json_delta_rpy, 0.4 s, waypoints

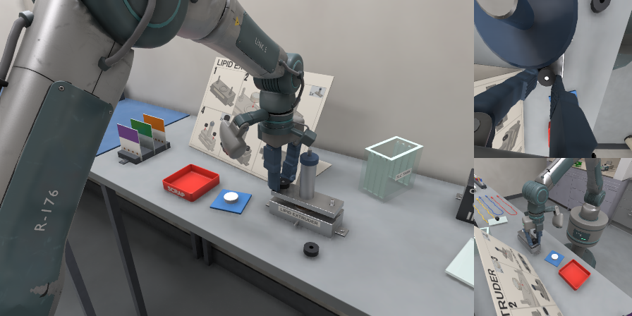R 607 -165 73, 1 0 -100, -79 61 0, 26. Camera -7 -267 473, 84 26 -47, 28 -96 -4

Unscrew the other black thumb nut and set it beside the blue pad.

{"arm": {"position": {"x": -9.5, "y": -12.3, "z": 0.9}, "rotation": {"roll": -0.3, "pitch": 0.2, "yaw": 56.5}, "grip": 0.19}}
